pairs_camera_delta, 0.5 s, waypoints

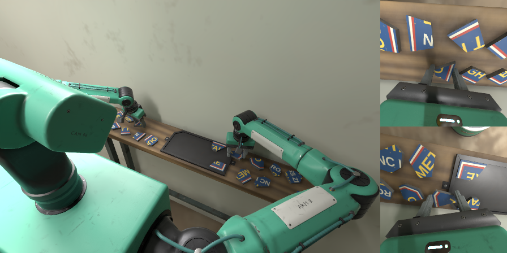R 205 124 944, 0 68 73, -99 -8 8, 57. L -268 -17 1143, 13 58 81, -84 -37 40, 45. Base. Camera 780, 0 -74 -68

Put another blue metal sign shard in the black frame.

R: position x=-40 y=-19 z=+30 rotation rx=+0.4 ry=-20.8 rz=-19.1 grip=-6 | L: position x=-1 y=+1 z=+0 rotation rx=+0.0 ry=-0.1 rz=+0.0 grip=+15 | base forward=+0 left=+0 turn_left=+0.0
